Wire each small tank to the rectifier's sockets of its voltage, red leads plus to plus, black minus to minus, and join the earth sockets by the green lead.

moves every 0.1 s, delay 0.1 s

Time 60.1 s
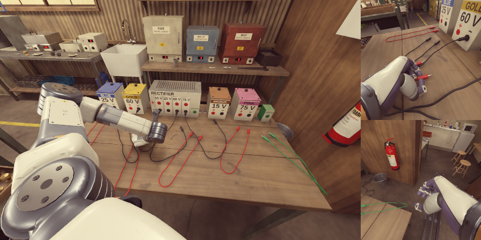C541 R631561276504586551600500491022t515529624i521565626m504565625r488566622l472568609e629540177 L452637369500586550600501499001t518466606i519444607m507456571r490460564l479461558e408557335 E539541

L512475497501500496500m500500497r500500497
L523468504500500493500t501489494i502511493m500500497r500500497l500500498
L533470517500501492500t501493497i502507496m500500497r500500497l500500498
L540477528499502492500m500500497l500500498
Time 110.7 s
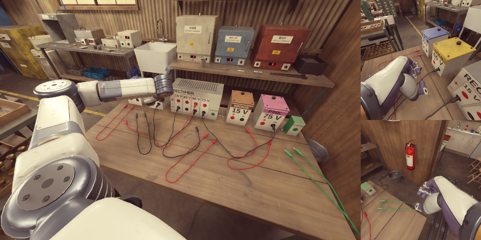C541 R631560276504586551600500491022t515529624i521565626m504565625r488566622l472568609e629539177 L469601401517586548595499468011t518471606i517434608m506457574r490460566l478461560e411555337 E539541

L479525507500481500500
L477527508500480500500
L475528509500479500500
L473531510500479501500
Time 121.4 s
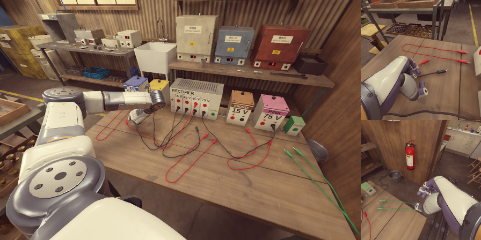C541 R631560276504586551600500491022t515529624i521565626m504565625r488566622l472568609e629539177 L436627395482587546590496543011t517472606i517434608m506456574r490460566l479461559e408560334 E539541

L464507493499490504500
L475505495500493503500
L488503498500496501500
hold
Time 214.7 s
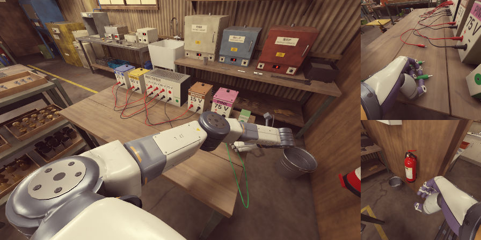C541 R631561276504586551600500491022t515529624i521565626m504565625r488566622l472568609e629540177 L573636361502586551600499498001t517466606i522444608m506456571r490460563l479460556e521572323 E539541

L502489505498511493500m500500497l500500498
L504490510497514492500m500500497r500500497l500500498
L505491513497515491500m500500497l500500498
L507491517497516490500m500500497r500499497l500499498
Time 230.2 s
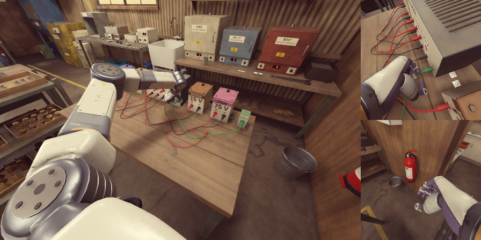C541 R631561276504586551600500491022t515529624i521565626m504565625r488566622l472568609e629540177 L497619424536590524586478453012t517472607i517434607m507456573r490459563l478460557e440547350 E539541

L533506450505503502500i500501500r500500502
L532506450505504502500r500500502l500500502e511495502
L532506450505504503500
L532505450505504503500
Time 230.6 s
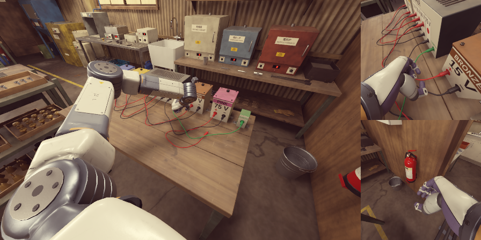C541 R631561276504586551600500491022t515529624i521565626m504565625r488566622l472568609e629540177 L509621405534589529584485448011t517472607i517434608m507457574r490459565l478461559e444545350 E539541

L532506449505504503500
L532506450505503502500
L532506451505503502500
L530508453505503502500e539503502
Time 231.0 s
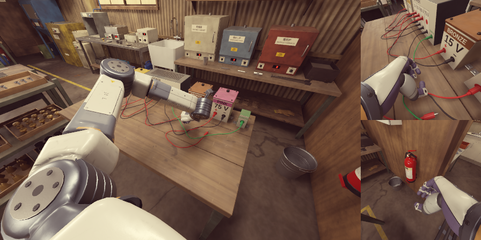C541 R631561276504586550600500491022t515529624i521565626m504565625r488566622l472568609e629540177 L522623385533588535582492443011t517472607i517434608m507457574r490459566l478461560e455546352 E539541

L527510458504503502500e540503500
L520512469504503502500
L512512482504503502500
L505508493
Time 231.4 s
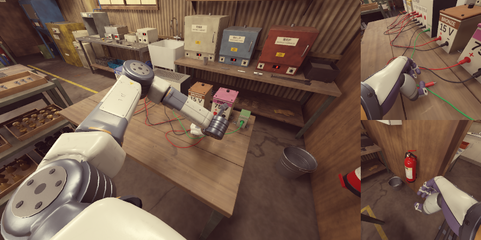C541 R631561276504586551600500491022t515529624i521565626m504565625r488566622l472568609e629540177 L531627370532586539580498440011t517472607i517434608m507457574r490459566l478461560e468548352 E539541

L501504497
hold
hold
hold
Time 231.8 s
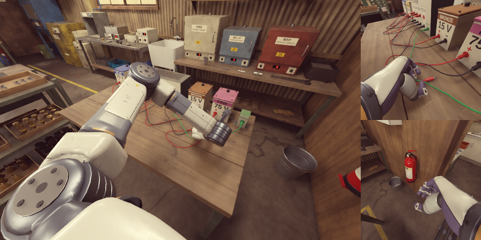C541 R631561276504586551600500491022t515529624i521565626m504565625r488566622l472568609e629540177 L532629369532586540579499439011t517472607i517434608m507457574r490459566l478461560e469548351 E539541

L504499506
L508499511500500501500
L512500517
L514504519500501501500
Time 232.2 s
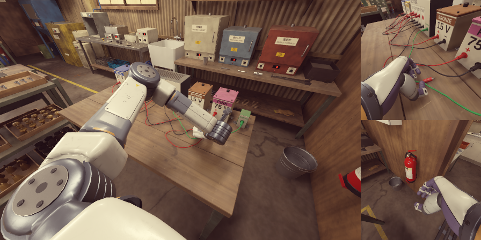C541 R631561276504586551600500491022t515529624i521565626m504565625r488566622l472568609e629540177 L534628372531586540579500439011t517472607i517434608m507457574r490459566l478461560e471548351 E539541

L511511515
L505518507
L499521500
L497518496
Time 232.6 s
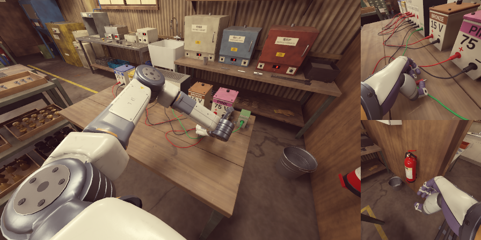C541 R631561276504586551600500491022t515529624i521565626m504565625r488566622l472568609e629540177 L537633376531587539578501438011t517472607i517434608m507457574r490459566l478461560e474552351 E539541

L494511493
L493506491t500495500i500505500
L495503494
Li500505500
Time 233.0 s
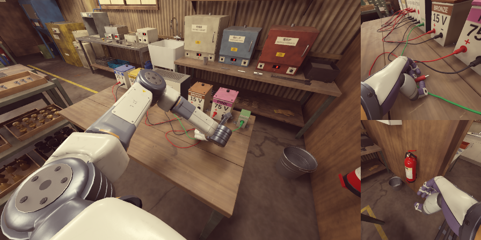C541 R631561276504586551600500491022t515529624i521565626m504565625r488566622l472568609e629540177 L535637374531586540578500438008t518470607i518437608m507457574r490459566l478461560e473554351 E539541

L499502500i501505500
Li501505500
Lt499497499i500505500
Lt499501499i500501500
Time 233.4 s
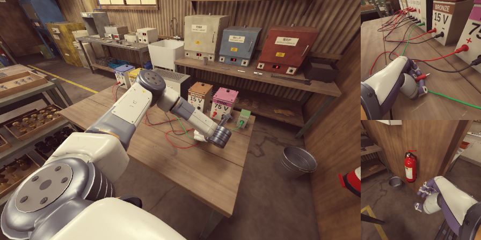C541 R631561276504586551600500491022t515529624i521565626m504565625r488566622l472568609e629540177 L535638374531586540578500438003t518468607i519443608m507457574r490459566l478461560e473554351 E539541

Lt500494497i501506497m500500499r500500499l501500499
Lt500487494i502511493m500500497r500500497l501500497
Lt501483492i503514491
Lt501484492m500500497r500500497l501500497
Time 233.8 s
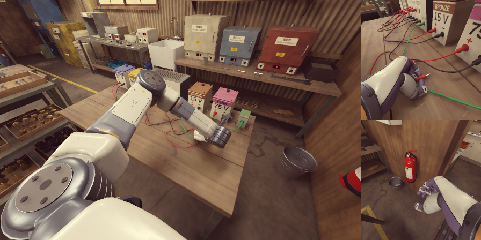C541 R631561276504586551600500491022t515529624i521565626m504565625r488566622l472568609e629540177 L535638374531587540578500438001t518467606i519445607m507457572r490459564l479460558e473554351 E539541

Li503514492m500500497r500500497
Lm500500497l500500498
Lt501484492m500500497r500500497l500500498
hold
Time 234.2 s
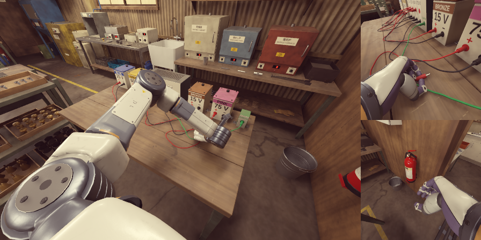C541 R631561276504586551600500491022t515529624i521565626m504565625r488566622l472568609e629540177 L535638374531587540578500438000t519466606i519445608m507457567r490459560l479460554e473554351 E539541

Li503515491m500500497r500499497l500499498
L499496499
L497489497500500499500t501484491m500500497r500499498l500499498
L493477497t501486492i503514492m500499498r499499498l500499498
L486464499499499498500t500490495i501510495
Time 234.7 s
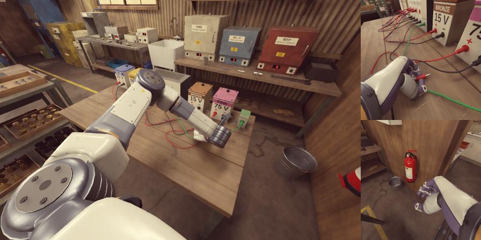C541 R631561276504586551600500491022t515529624i521565626m504565625r488566622l472568609e629540177 L534635373531586539578500438000t518466606i519444608m507457564r490458557l479459552e471552351 E539541

L477460508498498497500t500492497i501508496m500499499r499499499l500499499
L468465522497497496500m500499499r500499499
L463477534497496496500e450485497
L461487541496496495500
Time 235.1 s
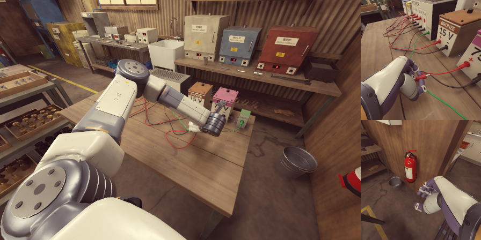C541 R631561276504586551600500491022t515529624i521565626m504565625r488566622l472568609e629540177 L525621378534586538580495440002t517466607i518444608m507455563r490457556l478458551e453544352 E539541

L462494544497497495500
L462496546497497496500
L461496546497497496500
L461496546497496496500t501491495i502509495
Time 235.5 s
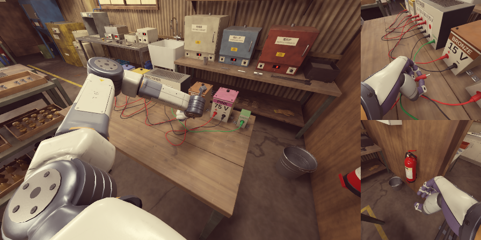C541 R631561276504586551600500491022t515529624i521565626m504565625r488566622l472568609e629540177 L510618395537586536582487445002t517466607i518444608m507455563r490457556l478458551e436544348 E539541

L462497545497497495500t501492496i502508496e475502492
L463497545498497495500
L462496545498497496500t501490495i502510494
L461496546497496496500t501488494i501511493
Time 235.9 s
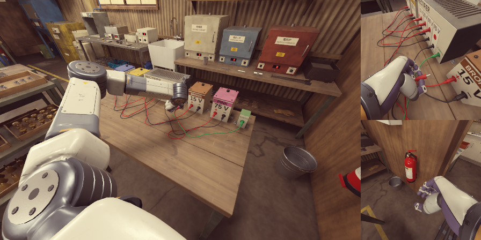C541 R631561276504586551600500491022t515529624i521565626m504565625r488566622l472568609e629540177 L495617413542584534583479449002t518466607i520444609m507455563r490457556l478458551e427546345 E539541

L462496545497496496500t501490495i500510494
L465496542497497496500t502489494i500511493
L470497535498498497500t503487494i502512493
L478498526499498497500t502489495i502511494
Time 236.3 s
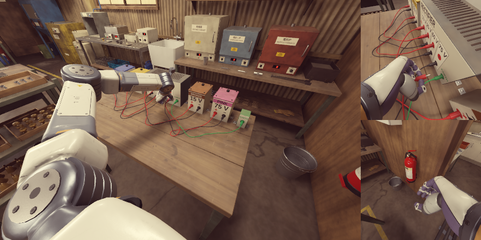C541 R631561276504586551600500491022t515529624i521565626m504565625r488566622l472568609e629540177 L480615430544584532584473454001t517466606i519444608m507455563r490457556l478458551e426547345 E539541

L487499516t501490495i502510495
L495499507t501492496i502508496
hold
hold
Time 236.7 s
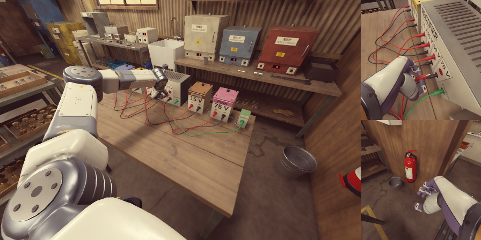C541 R631561276504586551600500491022t515529624i521565626m504565625r488566622l472568609e629540177 L476615436546583532584471455002t518466607i519444609m507455562r490457556l478458551e426548345 E539541

hold
hold
hold
L504502507497500502500
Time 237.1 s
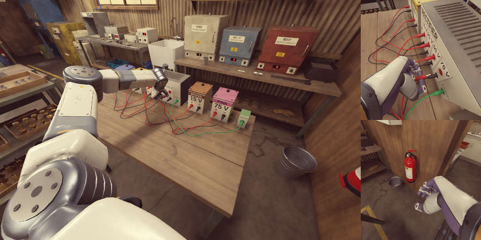C541 R631561276504586551600500491022t515529624i521565626m504565625r488566622l472568609e629540177 L476615436546583532584471455002t518466607i520444609m507455562r490457556l478458551e426548345 E539541

L508504514494501504500e530497511
L510503517492501505500
L509500515493501505500
L507499510495500503500
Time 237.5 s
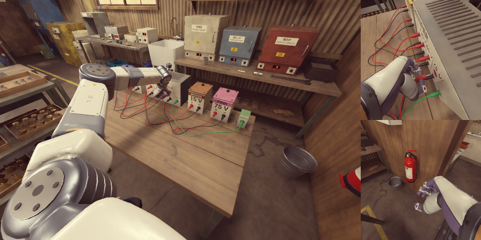C541 R631561276504586550600500491022t515529624i521565626m504565625r488566622l472568609e629540177 L479616441541588524586472457002t518466607i520444609m507455562r490457556l478458551e438548349 E539541

L504500507
L502500506
L502501505
Lt501490495i501510494
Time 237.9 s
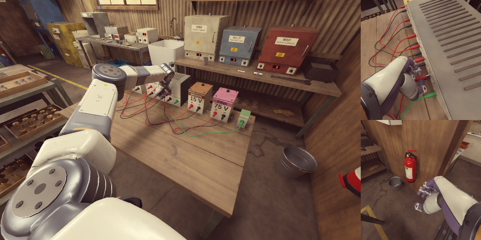C541 R631561276504586551600500491022t515529624i521565626m504565625r488566622l472568609e629540177 L480616444540589522586472458002t518466607i520444609m507455562r490457556l478458551e444549351 E539541

L501501503t501488494i501511493
Lt501487493i501513492
Lt502486492i502514491
Lt502484491i502515490
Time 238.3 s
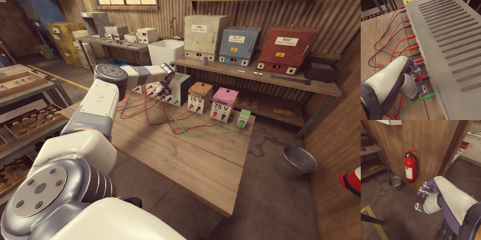C541 R631561276504586551600500491022t515529624i521565626m504565625r488566622l472568609e629540178 L480616444540589523586472458001t518466606i520444608m507455562r490457556l478458551e444549351 E539541

Li502516490
hold
L501501502502501498500t503477486i504521484
L503502504505501496500t504474483i505524481
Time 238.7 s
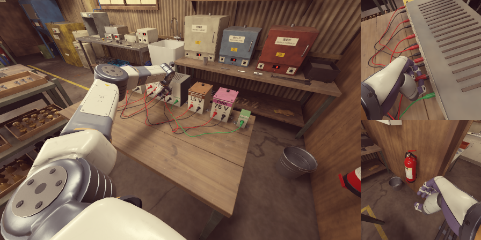C541 R631561276504586551600500491022t515529624i521565626m504565625r488566622l472568609e629540177 L480616444540589523586472457001t517465606i519445608m507455562r490457556l478458551e444549351 E539541

L504502505506500496500i506524481
L506502507504500497500
L508501509
L509501510
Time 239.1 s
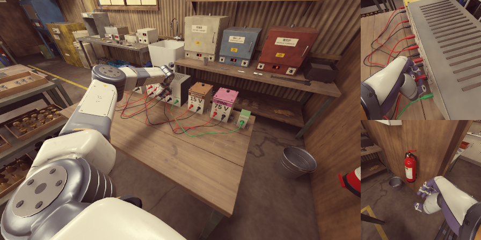C541 R631561276504586551600500491022t515529624i521565626m504565625r488566622l472568609e629540178 L482616446542586529586472457000t517465606i519444608m507455562r490457556l478458551e443550351 E539541

L510501512
L509502512
L509503511
L509503510
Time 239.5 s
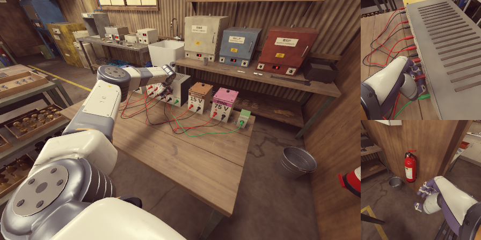C541 R631561276504586551600500491022t515529624i521565626m504565625r488566622l472568609e630540179 L483616448542586529586473458000t516464605i518443609m507455562r490457556l478458551e446550352 E539541

hold
hold
hold
hold
L503502503
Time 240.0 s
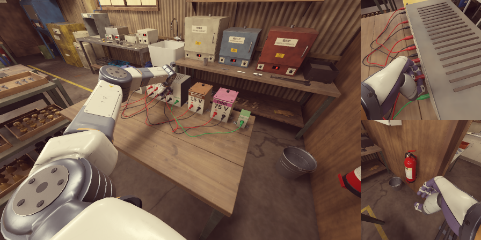C541 R631561276505586551600500491022t515529624i521565626m504565625r488566622l472568609e630540179 L483616448542586530586473458000t514463604i518443609m507455562r490457556l478458551e447550353 E539541

L499501498t505482490i505521486
L498501497t501493497i501508496
Lt499501500i500500499
L499501498t499503501i500498499
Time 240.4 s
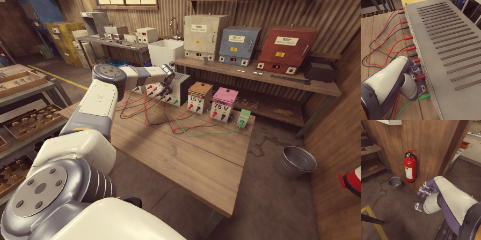C541 R631561276504586551600500491022t515529624i521565626m504565625r488566622l472568609e629540177 L482615446543586529585472456001t515464605i518442610m507455562r490457556l478458551e443549350 E539541

L498501498t499505501i500497499
L497496497t500510500i499492497m500501505r500501504l500502504
L494489494t501506500m500501506l500501503
L490477488t501512502i498484496m500500506r500502507l501502505
